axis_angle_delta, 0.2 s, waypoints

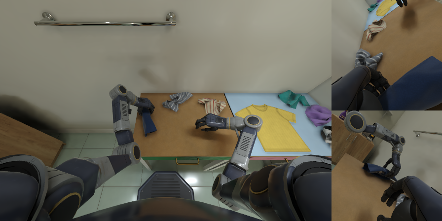R 391 -199 873, 14 43 -89, 27 85 46, 24, tips 15 27 124, 24 67 125, 6 66 125, -10 40 66, -21 39 59. L 519 125 837, 0 0 -100, -29 96 0, 46, tips 16 -11 124, 21 -72 125, 4 -71 125, -13 -68 122, -27 -67 109. Base. Head 0 54. Camera 106 0 1447, 58 0 -82, 0 -100 0

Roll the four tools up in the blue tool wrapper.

right position: 0.0 0.1 0.1; rotation: 0.32 -0.18 0.93 0.6; gripper: 2.4; thumb: 0.0 -0.1 0.0; index: 0.0 0.1 0.0; middle: 0.0 0.1 0.0; ring: 0.0 0.0 0.0; little: 0.0 0.0 0.0
left position: -0.5 -1.5 1.0; rotation: 0.01 0.01 1.00 5.9; gripper: 3.1; thumb: 0.0 -0.9 -0.1; index: 0.0 0.5 -0.1; middle: 0.0 0.1 0.0; ring: 0.0 0.3 0.0; little: 0.0 -0.1 0.0
base: -0.1 0.0 0.0
head: -0.1 0.0
